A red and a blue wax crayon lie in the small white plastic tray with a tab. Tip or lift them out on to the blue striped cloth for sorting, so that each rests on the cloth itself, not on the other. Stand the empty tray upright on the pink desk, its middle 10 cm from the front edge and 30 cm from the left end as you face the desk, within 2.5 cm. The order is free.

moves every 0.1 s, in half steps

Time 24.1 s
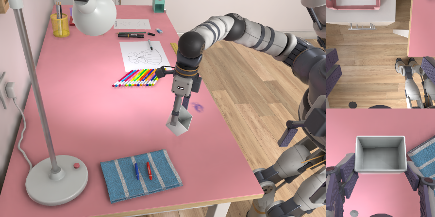C537 R527635423498600500470500405075e567586477 L576597337483598497481500598120e638577315

R546512554486518461500
R543516550486518461500
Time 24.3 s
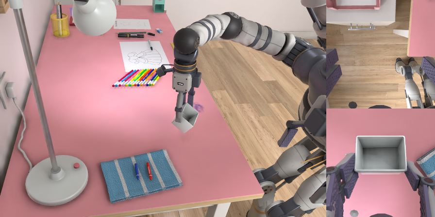C537 R532636428510599495465499406075e566587484 L576597337483598497481500598120e638577315

R541522548486516461500
R541526544484516461500
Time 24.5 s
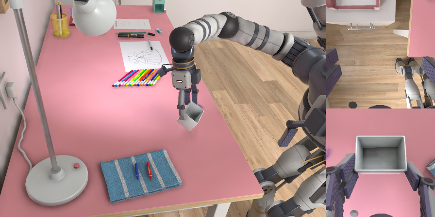C537 R535638432522597490460499409075e565590490 L576597337483598497481500598120e638577315

R539528542484516461500
R534530539482516464500
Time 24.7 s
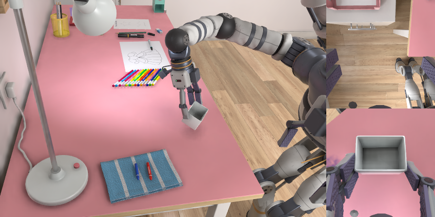C537 R539640436532593483455499411075e565593496 L576597337483598497481500598120e638577315

R527532531483514468500
R521532524483514472500
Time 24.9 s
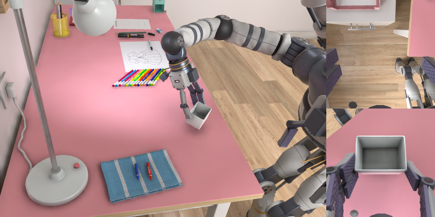C537 R542643439541588476450499413075e565597502 L576597337483598497481500598120e638577315

R514532515485512475500
R509530509488510479500
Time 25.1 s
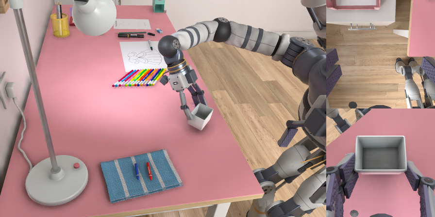C537 R543646441547583470447499415075e566601505 L576597337483598497481500598120e638577315

R504528504493506487500
R502526502
